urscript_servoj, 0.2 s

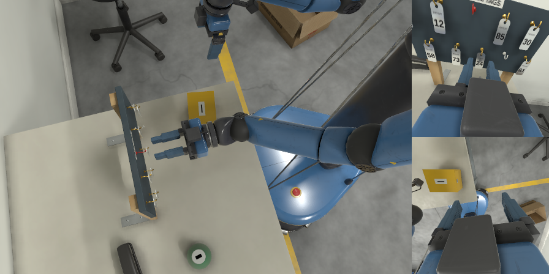R joints 8 -13 129 1 -106 -7, 373 -250 213, 17 0 -98, 0 -100 0, 94. L joints -38 6 58 -119 -45 128, 574 -2 161, 100 -1 0, -1 -100 0, 33. Torso joints 786. Base. Camera 511 270 999, -7 -30 -95, -97 26 -1
servoj([0.1326, -0.2266, 2.2463, 0.0225, -1.8468, -0.1266]) # right
rq_move(0) # right
servoj([-0.6711, 0.1095, 1.0112, -2.0758, -0.7795, 2.2368]) # left
rq_move(164) # left
set_torso([0.786])
set_base([0.000, 0.000, 0.0000])

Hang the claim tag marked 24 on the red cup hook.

servoj([0.1330, -0.2254, 2.2447, 0.0227, -1.8469, -0.1270]) # right
servoj([-0.6451, 0.1489, 0.9459, -2.1272, -0.7756, 2.2819]) # left
